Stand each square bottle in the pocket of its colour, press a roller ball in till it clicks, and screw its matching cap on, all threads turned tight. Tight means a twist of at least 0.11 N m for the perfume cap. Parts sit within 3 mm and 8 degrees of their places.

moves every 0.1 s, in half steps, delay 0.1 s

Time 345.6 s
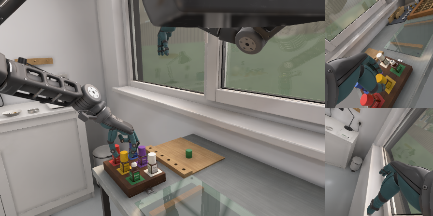C516 R500503509500600501472499596096t515488623i521606624m504606625r487607622e579491441 L465585412500600500406500467034t515478624i524429625m506429626r490460565e402493338

L503498499501428498500
L505500498500432500500
L504500500500428500500e528534440
L504500500500424500500
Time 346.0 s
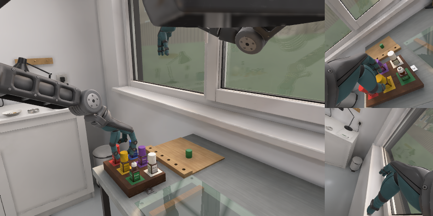C516 R500503509500600501472499596096t515488623i521606624m504606625r487607622e579491441 L465585412500600500435500424034t515478624i524429625m506429626r490460566e404496327

L503502499500420500500
L503500503502410501500
L501502503502392501500
L500502500499378502500
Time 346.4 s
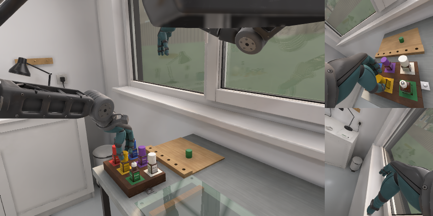C516 R500503509500600501472499596096t515488623i521606624m504606625r487607622e579491441 L466585413501600500489500401034t515478624i524429625m506429626r490460566e423512311

L499502497499374502500
L500500500499388502500
L500500500499410502500
L500500500499442502500
